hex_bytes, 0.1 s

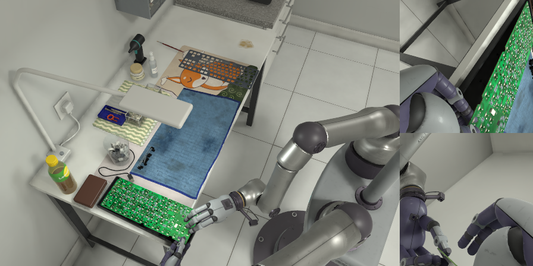R -16 1122 422, -83 47 -31, -35 -86 -37, 28, tips 17 29 136, 24 74 138, 6 73 137, -14 75 134. L -58 1143 383, 40 -4 92, 46 -85 -24, 1, tips 18 -41 137, 23 -61 139, 5 -56 135, -12 -54 134. Camera 1193, 0 81 58, 100 0 0

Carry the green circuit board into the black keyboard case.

7F382E7EE800800800BDE800800800800800800800800800800800800817825801800800800FFF8078118058007F28018007F4807800800800
